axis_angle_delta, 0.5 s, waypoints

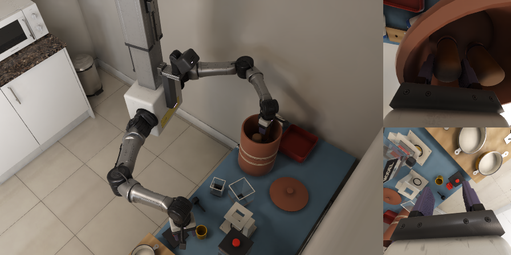R 511 -625 1119, 9 -11 -99, -77 -64 0, 58. L 610 126 988, 0 0 -100, -20 -98 0, 49. Base. Camera 816 -1030 2432, -31 54 -78, 89 45 -5

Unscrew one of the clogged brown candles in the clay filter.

right position: 0.0 0.0 0.0
left position: 0.0 0.0 0.0; rotation: 0.00 0.00 1.00 18.8; gripper: 3.9
base: 0.0 0.0 0.0
